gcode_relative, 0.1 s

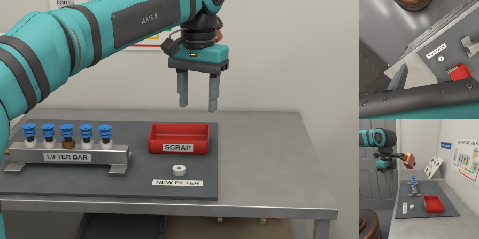R 586 -90 248, 0 0 -100, 5 100 0, 55. Camera -323 -476 616, 84 39 -38, 42 -91 -1

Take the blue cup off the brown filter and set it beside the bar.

G91 G1 X1.9 Y20.7 Z-1.5 A0.0 B0.1 C-3.3 S55.3
